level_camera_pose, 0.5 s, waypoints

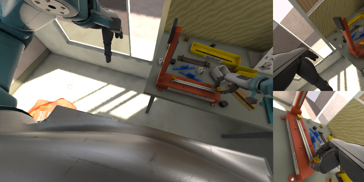R 433 476 242, 0 100 0, -27 0 96, 17, tips 15 28 124, 24 60 125, 6 61 125. L -77 252 292, 0 100 0, -24 0 -97, 96, tips 15 12 123, 21 -106 124, 4 -106 125. Base. Camera 1359, 0 90 43, 100 0 0
R608619310500600500473500596017t500500500i500500500m500500500 L481563323500600500476500403096t500500500i500500500m500500500 B500500500

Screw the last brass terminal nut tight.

R609619311500600500547500589003t499509498i499495499m500496499
